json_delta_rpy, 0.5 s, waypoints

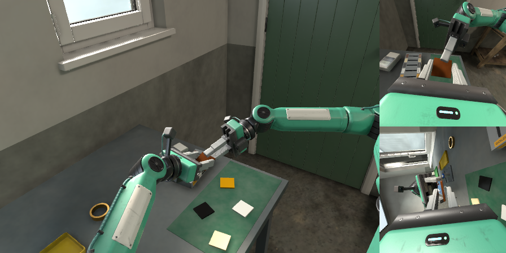R 547 -338 184, 49 82 -30, -8 -30 -95, 22. L 558 -312 187, -23 -90 -37, -97 25 0, 49. Camera 258 248 685, 44 -73 -52, -87 -49 -5

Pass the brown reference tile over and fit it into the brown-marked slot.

{"right": {"position": {"x": 3.2, "y": -1.4, "z": -1.9}, "rotation": {"roll": 0.0, "pitch": 0.0, "yaw": -0.1}}, "left": {"position": {"x": 0.1, "y": 0.1, "z": 0.1}, "grip": 0.36}}
